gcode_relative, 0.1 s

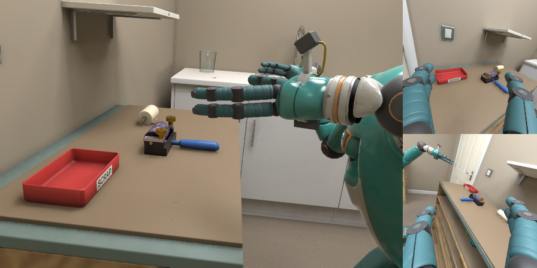R 354 -278 177, 42 91 -7, 84 -36 40, 126, tips 0 -75 146, 12 74 147, -12 74 147. L 400 363 227, 92 -38 -8, -36 -92 13, 126, tips 0 75 145, 12 -74 147, -12 -74 147. Base. Camera 313 875 309, 24 -93 -29, -96 -27 7

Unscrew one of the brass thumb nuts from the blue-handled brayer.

M100 (base) 22.8 -14.4 0.7
